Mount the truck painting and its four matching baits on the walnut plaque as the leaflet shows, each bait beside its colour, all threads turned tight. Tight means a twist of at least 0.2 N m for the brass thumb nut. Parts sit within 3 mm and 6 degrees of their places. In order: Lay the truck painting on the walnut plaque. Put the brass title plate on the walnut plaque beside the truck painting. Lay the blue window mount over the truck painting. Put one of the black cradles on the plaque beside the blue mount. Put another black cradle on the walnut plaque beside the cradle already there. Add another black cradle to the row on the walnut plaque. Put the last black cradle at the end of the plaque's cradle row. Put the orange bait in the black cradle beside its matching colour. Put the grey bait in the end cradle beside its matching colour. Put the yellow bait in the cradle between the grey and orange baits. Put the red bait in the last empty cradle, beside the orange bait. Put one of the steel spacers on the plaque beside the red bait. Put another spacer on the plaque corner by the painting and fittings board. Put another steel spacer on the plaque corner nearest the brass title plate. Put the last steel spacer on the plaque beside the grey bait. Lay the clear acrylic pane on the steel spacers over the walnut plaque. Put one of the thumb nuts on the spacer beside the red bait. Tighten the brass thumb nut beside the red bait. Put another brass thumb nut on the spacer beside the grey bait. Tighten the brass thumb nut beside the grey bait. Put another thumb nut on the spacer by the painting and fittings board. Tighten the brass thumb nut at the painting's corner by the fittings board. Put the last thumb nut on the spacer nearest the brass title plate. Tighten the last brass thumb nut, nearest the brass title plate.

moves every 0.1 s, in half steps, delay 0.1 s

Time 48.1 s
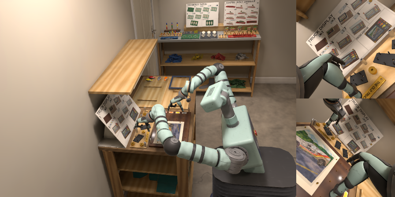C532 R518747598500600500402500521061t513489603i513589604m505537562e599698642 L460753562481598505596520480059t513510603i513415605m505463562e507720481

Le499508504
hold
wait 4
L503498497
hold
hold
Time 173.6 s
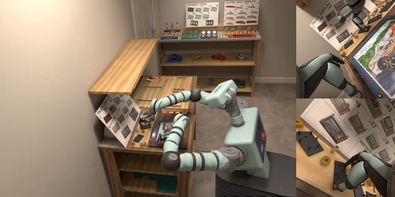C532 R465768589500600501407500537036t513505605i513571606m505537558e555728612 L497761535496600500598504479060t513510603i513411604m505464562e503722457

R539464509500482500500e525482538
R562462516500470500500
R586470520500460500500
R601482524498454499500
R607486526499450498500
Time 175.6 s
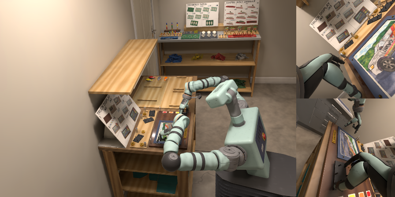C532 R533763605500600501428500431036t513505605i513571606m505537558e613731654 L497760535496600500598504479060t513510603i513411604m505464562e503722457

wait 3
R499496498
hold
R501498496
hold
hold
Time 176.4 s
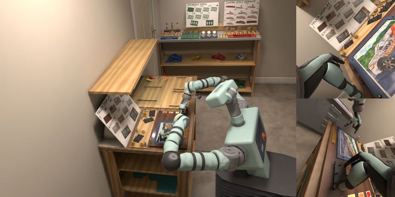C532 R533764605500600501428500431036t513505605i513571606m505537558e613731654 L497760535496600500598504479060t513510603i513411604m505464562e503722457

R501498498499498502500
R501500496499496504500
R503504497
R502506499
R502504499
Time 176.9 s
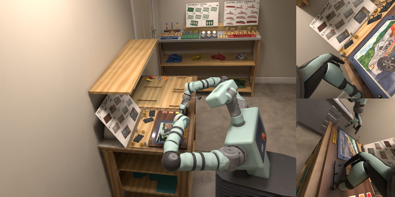C532 R533765605498600500429499429036t513505605i513571606m505537558e613732654 L497760535496600500598504479060t513510603i513411604m505464562e503722457

R503504497
hold
R501498498
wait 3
Rt500501500i500499500
Rt500499500i500501500
Rt500499500i500502500
Rt500498500i500502500
Rt500497500i500503500
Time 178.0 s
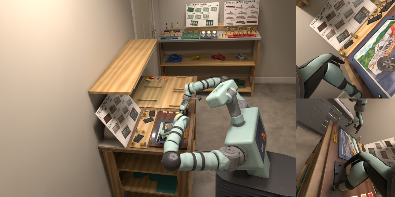C532 R533766605498600500429499429040t513502605i513573606m505537558e613733654 L497760535496600500598504479060t513510603i513411604m505464562e503722457

hold
Ri500503500m500500501
hold
R502490499t500501500i500502500m500500502
R502484499m500500503
R501480498t500501500m500500503
R501480498
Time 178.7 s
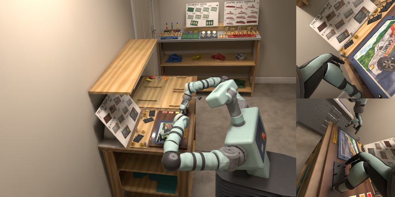C532 R533763605498600500429499429042t513502605i512576606m505537561e613732654 L497760535496600500598504479060t513510603i513411604m505464562e503722457

R502484499
R502488499m500500501
hold
hold
hold
Le501496502
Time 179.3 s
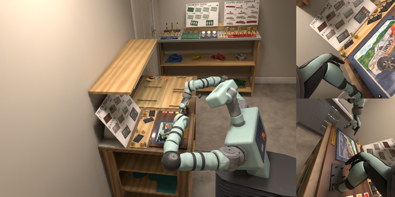C532 R533761605498600500429499429042t513502605i512576606m505537562e613731654 L497760535496600500598504479060t513510603i513411604m505464562e503722457

Le509470498
Re496496499 Le518450497
Le519450497
Le522448502
Le524448505
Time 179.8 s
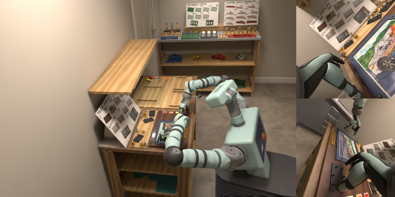C532 R533762605498600500429499429042t513502605i512576606m505537562e613730654 L497761535496600500598504479060t513510603i513411604m505464562e508710457

Le521456506
hold
hold
hold
R501496498
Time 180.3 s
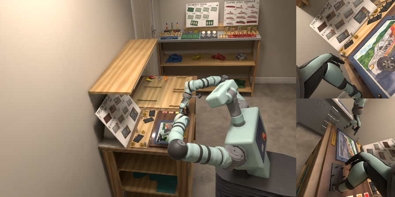C532 R533762605498600500429499429042t513502605i512576606m505537562e613730654 L497760535496600500598504479060t513510603i513411604m505464562e511704457

hold
R504488499500504500500 L498490501500506500500
R508478502500508500500 L488480507500514500500
R509470505500512500500 L475476514500526500500
R513468506500518500500 L464478523500540500500
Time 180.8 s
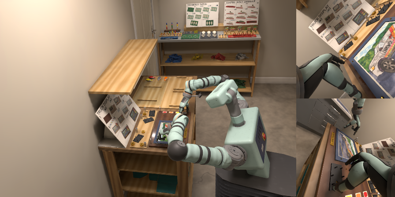C532 R534759605498600500426499432042t513502605i512576606m505537562e615728654 L495758537496600500596504472060t513510603i513411604m505464562e510705455

R516470509500524500500 L454482529499552498500
R520470512500528500500 L450482531499558498500
R521470512500530500500 L447484535500560500500
R521470512501530498500 L445486534500562500500
R520474512499526498500 L447488533501560498500
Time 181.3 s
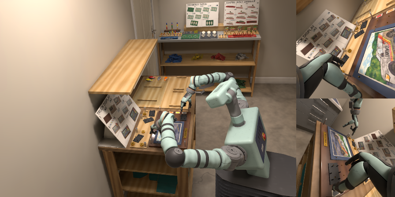C532 R538751608498600501412499453042t513502605i512576606m505537562e623723653 L481754546498600499569501428060t513510603i513411604m505464562e506715455

R518478509500524500500 L450490531502558499500
R516482509500524500500 L456494531502552501500
R514486508500520500500 L461496526500544500500
R513490506500516500500 L467498520500538500500
R511492505500514500500 L475500516500532500500
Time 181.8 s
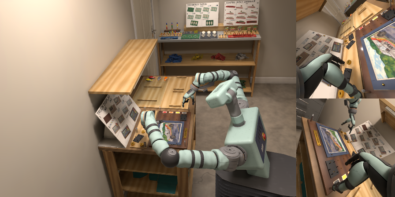C532 R543747611499600500404499474042t513502605i512576606m505537562e629720652 L468752554500600500526500403060t513510603i513411604m505464562e501723467

R510498503501512498500 L482504512500524500500
R508504502501508498500 L487510509502516501500
R504502501500504500500 L493508504501508502500
R502498499 L500502500499502502500
hold
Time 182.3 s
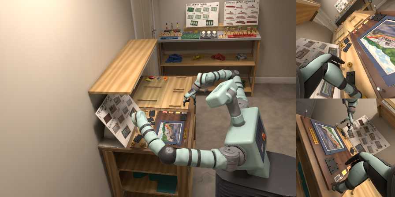C532 R544747613500600500402500482042t513502605i512576606m505537562e630720652 L464755557500600500509500400060t513510603i513411604m505464562e500726472

L503496497
hold
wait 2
L501496496
hold
hold
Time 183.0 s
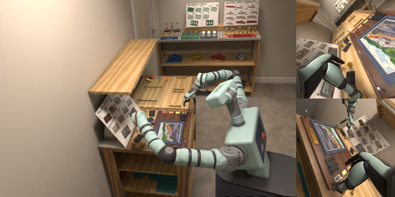C532 R544747612500600500402500482042t513502605i512576606m505537562e630720652 L464755557500600500509500400060t513510603i513411604m505464562e500726472

hold
B500498501
B501491503
B503482505
B505473507
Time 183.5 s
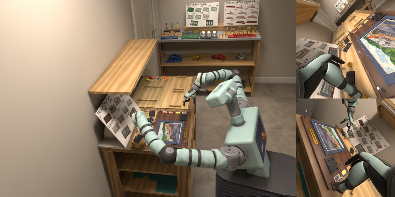C532 R544747614500600501402500481042t513502605i512576606m505537562e630720656 L464754558500600500510500401060t513510603i513411604m505464562e502726475

B506465509
B507458512
R504498501 B508451514
B509445515
B510441516
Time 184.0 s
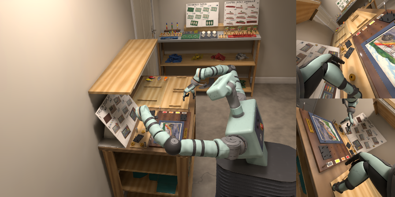C532 R546747635500600501403500476042t513502605i512576606m505537562e630720680 L469755575500600500515500401060t513510603i513411604m505464562e510726493

B511437517
B512435518
B512434519
B511433519
B511434518
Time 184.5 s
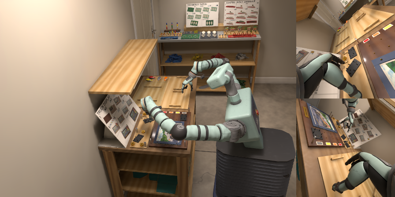C532 R546747665500600500405500469042t513502605i512576606m505537562e627720715 L473755600500600500522500402060t513510603i513411604m505464562e520726520

B511438517
B510442516
B509446515
B508452513
B507459511
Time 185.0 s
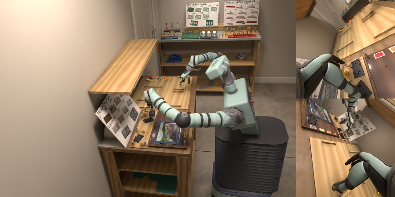C532 R545747691500600500407500464042t513502605i512576606m505537562e622720745 L476755622500600499528499404060t513510603i513411604m505464562e528726545

B506466510
B504474508
B503483505
B501492502
hold
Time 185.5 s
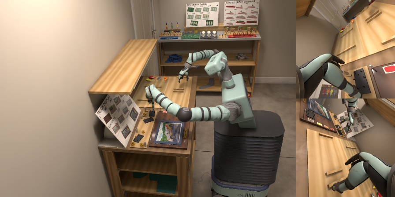C532 R544747701500600500408500461042t513502605i512576606m505537562e619720757 L477755630500600499530499405060t513510603i513411604m505464562e530726554

hold
hold
hold
hold
hold
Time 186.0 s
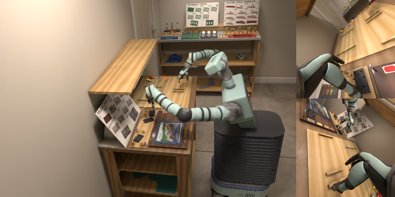C532 R544747701500600500408500461042t513502605i512576606m505537562e620720757 L477755630500600500530500405060t513510603i513411604m505464562e530726554

hold
L503508497i500501500
L501520496t500494501i500506501
L501524498500498500500t500489501i500511501
L501522498t500495502i500509502
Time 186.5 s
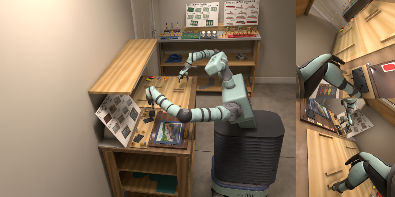C532 R544747701500600500408500461042t513502605i512576606m505537562e620720757 L477759629500600500531500405052t513505604i513417605m505464562e530728554

L501518496t500498500i500503500
L502514499t500498500i500501500
Lt500493500i500507500m500500499
Lt500499500i500501500m500499500
Lt500499500i500502500
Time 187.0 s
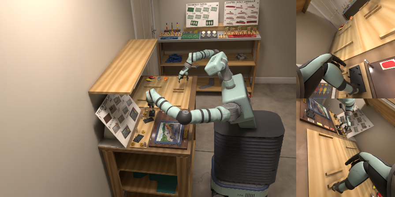C532 R544747701500600500408500461042t513502605i512576606m505537562e620720757 L477762629500600500531500405044t513500605i513424606m505463562e530730553

Li500497500
hold
Lm500501500
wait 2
L501512498502500501500
L501526498
L501526498
L501518498500502500500
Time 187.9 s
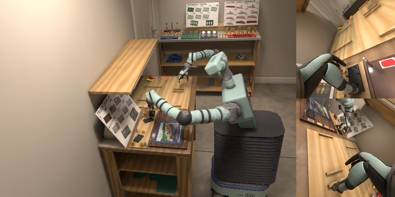C532 R544747701500600500408500461042t513502605i512576606m505537562e620720757 L476766629500600500531500405044t513499605i513422606m505464562e530733552

L502508499
hold
hold
L503500497
hold
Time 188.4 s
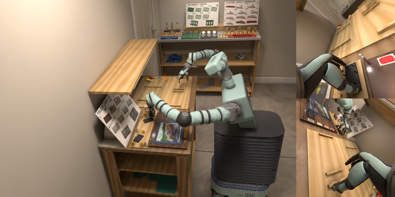C532 R544747701500600500408500461042t513502605i512576606m505537562e620720757 L476769629500600500530500405044t513499605i513422606m505464562e530734552

L505498497500502500500
Lt500496500i500504500
L502498499t500490500i500511500m500500498
Lt501483500i501517500m500500497
Lt500488500i501512500
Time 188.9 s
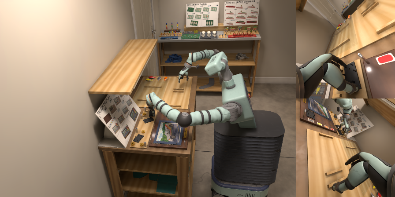C532 R544747701500600500408500461042t513502605i512576606m505537562e620720757 L477768629500600500529500404034t513493605i513429606m505464561e530734552

Lm500500497
L501500498500498500500t500495499i500505499m500500497
L500500500500496500500t500497499
L499498502500496500500m500500498
Lt500511500i500490500
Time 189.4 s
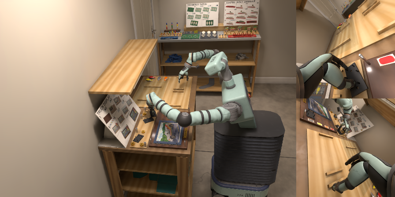C532 R544747701500600500408500461042t513502605i512576606m505537562e620720757 L476768630500600500531500405021t513484604i513437605m505464557e530734552

Lt500513501i500488501m500500501
Lt500506500i500495500m500500505
Lt500506500i500496500
Lt500507499i500495499m500500504
Lt500506500
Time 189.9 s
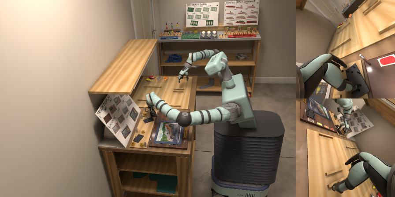C532 R544747701500600500408500461042t513502605i512576606m505537562e620720757 L476768630500600500532500405038t513496605i513426605m505464561e530734552

Li500496500
hold
hold
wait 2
L506496502499494502500
L507496504499490502500
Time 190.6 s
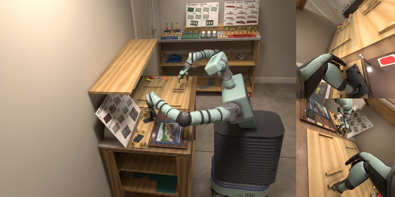C532 R544747701500600500408500461042t513502605i512576606m505537562e620720757 L477768630500600500533500406044t513499605i513422605m505464562e530733552

L506496502
hold
L502498499
hold
Lt500498500i500502500
Lt500496500i500505500
Lt500496500
Lt500496500i500505500
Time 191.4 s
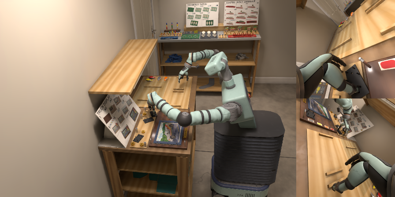C532 R544747701500600500408500461042t513502605i512576606m505537562e620720757 L477768630499600500536500407040t513497605i513425605m505464562e530733552

Lt500496500
Lt499500500i500501500
Lt500497500i500504500m500500499
Lt500499500i500501500m500500501
Lt500498500i500502500m500499500
Li500499500
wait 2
L502482499t500506500i500494500m500500501
L502466499t500507500i500493500
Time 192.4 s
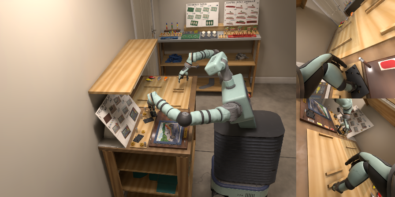C532 R544747701500600500408500461042t513502605i512576606m505537562e620720757 L477768630499600500536500407034t513492605i513430605m505463562e530732552

L502460499t500506500
L502464499
L502484499501502498500
L502504499
hold
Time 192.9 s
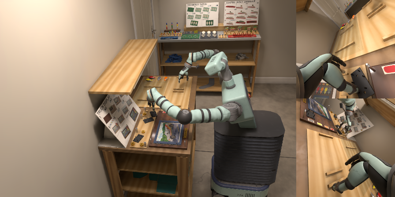C532 R544747701500600500408500461042t513502605i512576606m505537562e620720757 L477762630500600500535500406044t513499605i513423605m505463563e530730553

hold
hold
hold
hold
L503486497500496500500
L505476495500490500500
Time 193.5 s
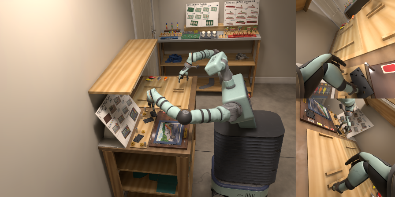C532 R544747701500600500408500461042t513502605i512576606m505537562e620720757 L477761630500600500536500407044t513499605i513423605m505463563e530730553

L507478491499484502500
L507488490500480500500
L507494491500480500500
L507498491500480500500
L507502491500482500500
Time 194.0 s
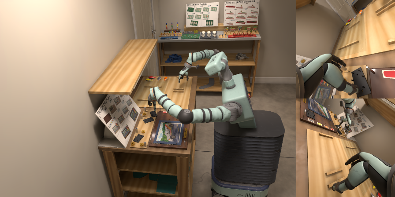C532 R544747701500600500408500461042t513502605i512576606m505537562e620720757 L478759628500600500552500415044t513499605i513423605m505463563e532726549

L504506493500486500500
L504512495500492500500
L503514497500496500500
L503508497
L502500499500498500500
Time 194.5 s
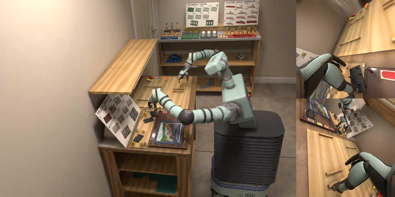C532 R544747701500600500408500461042t513502605i512576606m505537562e620720757 L479762627500600500559500419044t513499605i513423605m505463563e532727547

hold
hold
hold
L502512499502500501500
L502526499
L502526499
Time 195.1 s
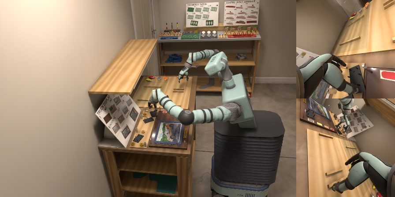C532 R544747701500600500408500461042t513502605i512576606m505537562e620720757 L479764627500600500559500419044t513499605i513423605m505463563e532728547

L502518499
L502508499
hold
hold
hold
Lt500496500i500504500
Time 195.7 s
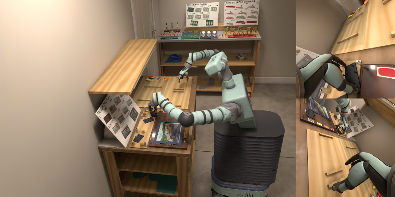C532 R544747701500600500408500461042t513502605i512576606m505537562e620720757 L479768627500600500559500419039t513496605i513426605m505463563e532730546

hold
Lt500496500i500504500
Lt500496500i500504500
hold
Lt500499500i500501500
Lt500498500i500503500m500500498
Lm500500497
Lt500497500i500504500
Lt500496500i500504500m500500497
hold
Li500504500m500500498
hold
L502490499
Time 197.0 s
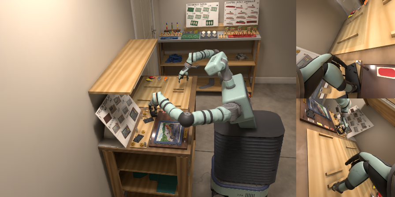C532 R544747701500600500408500461042t513502605i512576606m505537562e620720757 L479768627500600500559500419035t512494605i513429605m505463558e532730546

L502476499e500486506
L505458497
L510438494
L526426489499506502500
L548424478500514500500
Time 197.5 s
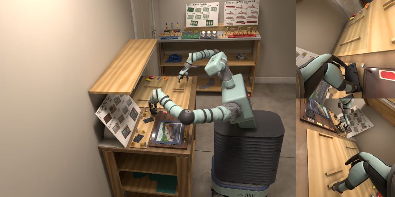C532 R544747701500600500408500461042t513502605i512576606m505537562e620720757 L480758627500600500559501419035t512494605i513429605m505463558e534723545

L568436467500520500500
L584456461500524500500
L593472458499526498500
L595484456499528498500
L593498458499528498500
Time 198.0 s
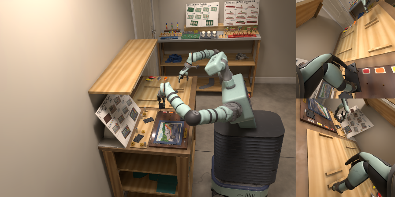C532 R544747701500600500408500461042t513502605i512576606m505537562e620720757 L501745617499600500541501409035t512494605i513429605m505463558e543719530

L588514461499526498500e539504449
L572530466501522498500e538506455
L550548477501514498500
L530556488499508498500
L514550494
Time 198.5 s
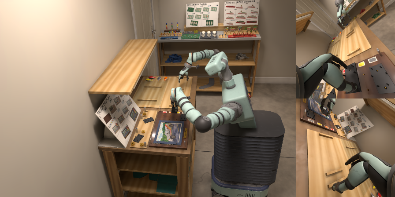C532 R544747701500600500408500461042t513502605i512576606m505537562e620720757 L520754609498600501523501403035t512494605i513429605m505463558e553722519

L507540498
L504530499501502498500
L504518499
L502506499
hold
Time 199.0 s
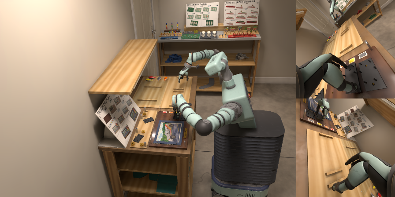C532 R544747701500600500408500461042t513502605i512576606m505537562e620720757 L521763608500600500521501402035t512494605i513429605m505463558e553724518

hold
hold
hold
L502502501499498502500
L501506502498498501500
L501506502
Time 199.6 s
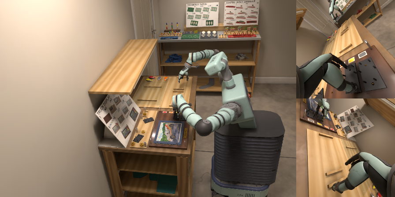C532 R544747701500600500408500461042t513502605i512576606m505537562e620720757 L521764608499600500522500402035t512494605i513429605m505463558e552724518

L502504501
L502504499
L502504499
hold
hold
